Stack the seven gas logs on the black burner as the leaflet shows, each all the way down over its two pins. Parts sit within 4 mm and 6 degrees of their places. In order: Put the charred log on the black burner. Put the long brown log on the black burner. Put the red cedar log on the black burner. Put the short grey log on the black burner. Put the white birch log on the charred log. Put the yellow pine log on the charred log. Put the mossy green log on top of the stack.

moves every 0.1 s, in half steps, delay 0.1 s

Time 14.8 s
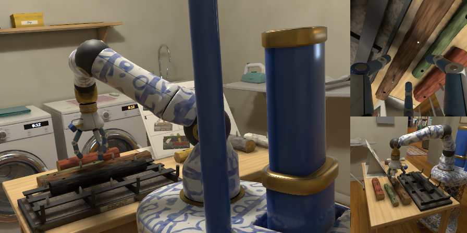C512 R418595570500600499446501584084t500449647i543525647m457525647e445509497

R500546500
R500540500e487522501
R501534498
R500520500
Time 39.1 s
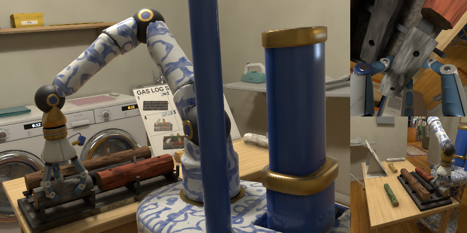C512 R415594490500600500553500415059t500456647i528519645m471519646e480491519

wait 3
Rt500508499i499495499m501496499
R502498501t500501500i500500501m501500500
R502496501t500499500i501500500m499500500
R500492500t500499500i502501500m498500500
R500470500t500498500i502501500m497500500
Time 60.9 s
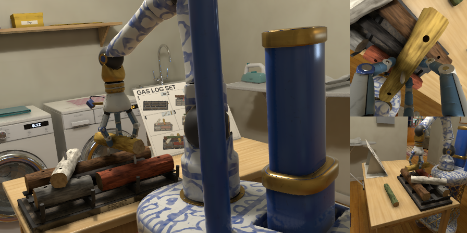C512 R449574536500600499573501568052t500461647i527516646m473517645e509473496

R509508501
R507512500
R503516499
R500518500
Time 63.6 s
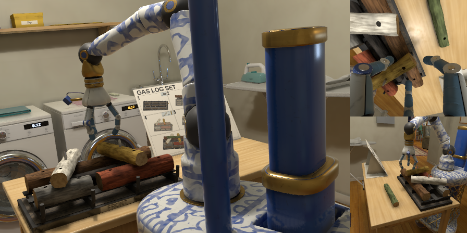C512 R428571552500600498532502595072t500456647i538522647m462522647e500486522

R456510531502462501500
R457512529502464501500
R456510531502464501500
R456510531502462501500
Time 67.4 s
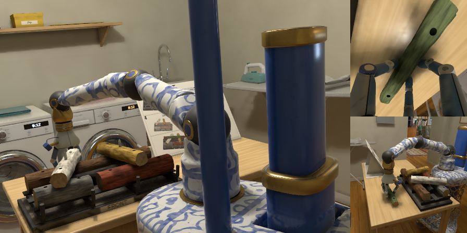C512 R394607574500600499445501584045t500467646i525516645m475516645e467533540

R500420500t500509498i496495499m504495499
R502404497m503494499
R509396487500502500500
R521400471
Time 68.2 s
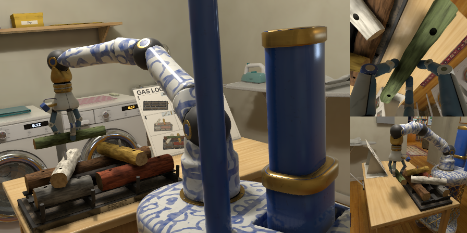C512 R403572563499600500447500585042t500468647i523516645m477516645e478511536

R561470413
R562476411498502499500
R561478409
R561480413
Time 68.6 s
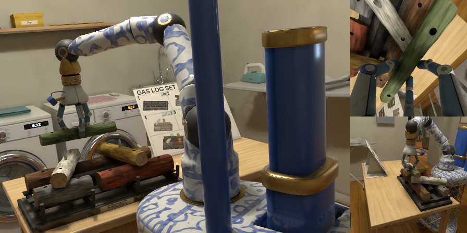C512 R416566544499600501448499585042t500468647i523515645m478515645e494495530

R558484418
R546494432
R534506451
R518508471496502500500m503495498
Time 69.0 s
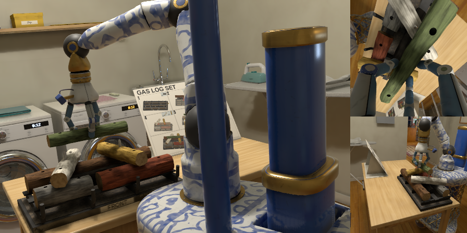C512 R427563528499600501448499585042t500468647i523515645m478515645e506484519

R508504488
R502500497498500499500
hold
hold
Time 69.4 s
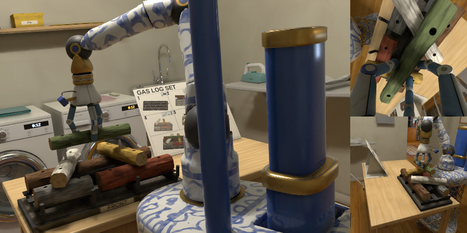C512 R429565525499600500448500586042t500468647i523515645m478515645e508483517

R500504500
R500508500499500497500
R500512500i497495499m502494499
R500514500
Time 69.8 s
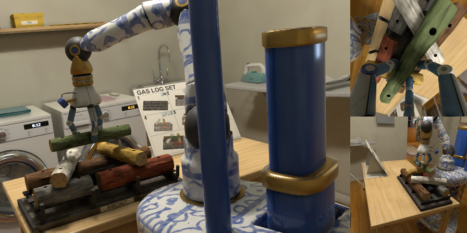C512 R429566525501600499448501586042t500468647i523515645m478515645e507483518

R501516498
R501518498
R500518500
R500518500
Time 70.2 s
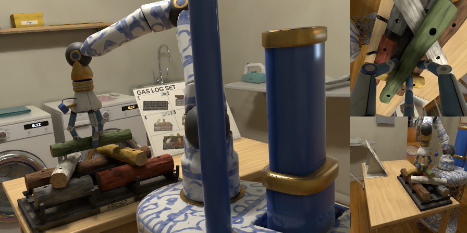C512 R429570525501600499448501586042t500467647i522515645m477515645e506484519

R502518501
R502516501
R500508500
hold
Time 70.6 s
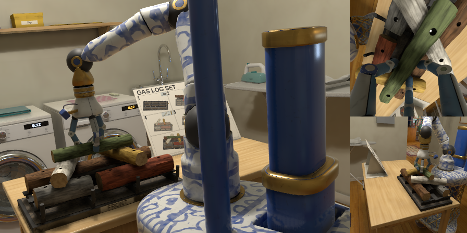C512 R429574525501600499448501586042t500467647i522515645m477515645e505485520

hold
Rt500507498i499496499m502496499
R500498500t500502500i500499500m501499500
Rt500499500i501500500m499500500
R500492500t500499500i501501500m499501500
R500472500t500498500i502501500m498501500
R500448500t500498500i502501500m497501500
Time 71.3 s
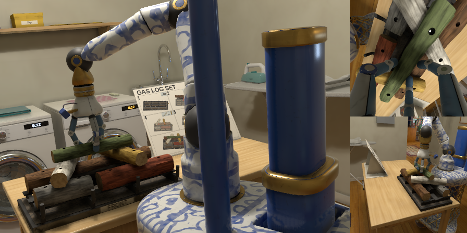C512 R429571525501600499448501586046t500465647i524516645m476516646e506484520

R504424498t500495499i506503500m493503500
R508408495t500490500i512505501m488506501
R516404489t500493500i512505501m489505501
R524410485t500496500
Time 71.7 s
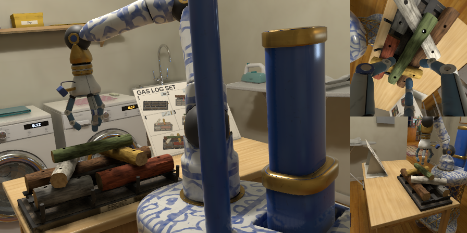C512 R430555524500600500448500586062t500458647i531520646m468520646e509481515

R527430484m496501500
R523452486i502501500
R513476491
R505492496i501500500
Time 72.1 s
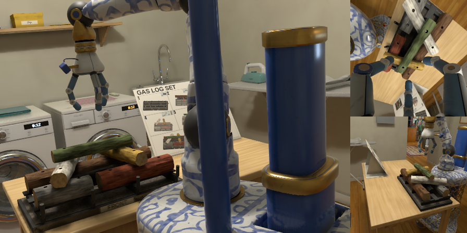C512 R435541521500600500448500586071t500456647i537522646m462522647e515477507

hold
hold
hold
hold
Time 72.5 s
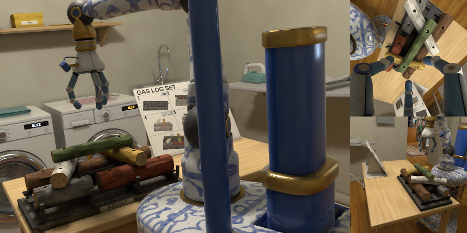C512 R435541521501600499448501585071t500456647i538522646m462522647e515476506

hold
hold
hold
hold
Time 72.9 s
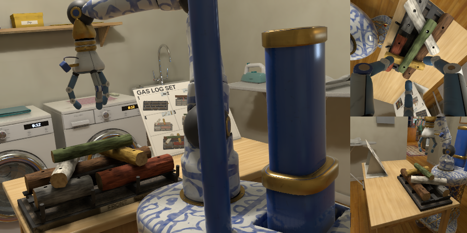C512 R435541521501600499448501585071t500456647i538522646m462522647e515476506

done
